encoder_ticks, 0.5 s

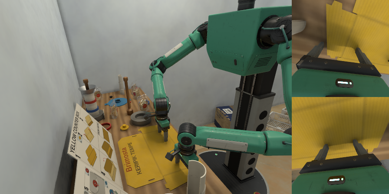R joints 56 20 -96 87 -122 72 -107, 504 -37 15, -1 0 -100, 0 -100 0, 83. L joints 21 33 -41 94 -139 88 -140, 516 240 17, 0 -6 -100, 8 -99 6, 108. Torso joints 779. Base. Camera 796 700 621, -25 -88 -40, -95 30 -8
2690,2275,958,3033,665,2872,834,83,2285,2424,1585,3117,463,3044,459,108,779,0,0,2048

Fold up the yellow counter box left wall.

2685,2271,956,3021,663,2864,829,84,2288,2415,1577,3110,456,3040,463,108,779,0,0,2048
